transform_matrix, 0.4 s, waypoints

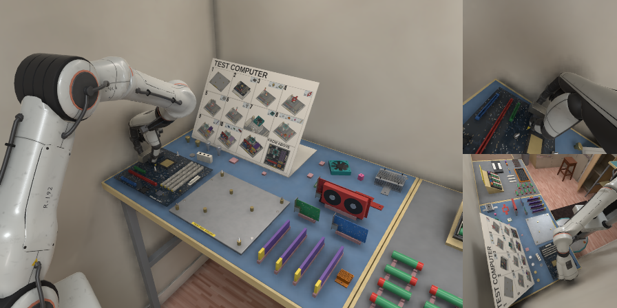R 509 486 37, -3 13 -99, -23 96 14, 19, tips 23 38 176, 26 94 178, 9 63 89, -14 60 80, -31 59 73. Base. Camera 165 -453 667, 49 67 -56, 79 -61 -4
matrix: -0.974 -0.226 -0.031 0.509 -0.228 0.965 0.132 0.486 0.000 0.136 -0.991 0.037; gripper: 0.019; thumb: 0.023 0.038 0.176; index: 0.026 0.094 0.178; middle: 0.009 0.063 0.089; ring: -0.014 0.060 0.080; little: -0.031 0.059 0.073
base: 0.000 0.000 0.000

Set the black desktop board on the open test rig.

matrix: -0.975 -0.219 -0.037 0.518 -0.222 0.965 0.139 0.466 0.005 0.143 -0.990 0.095; gripper: 0.006; thumb: 0.027 0.076 0.163; index: 0.028 0.055 0.163; middle: 0.009 0.065 0.089; ring: -0.015 0.060 0.080; little: -0.030 0.059 0.073
base: 0.001 0.000 0.000
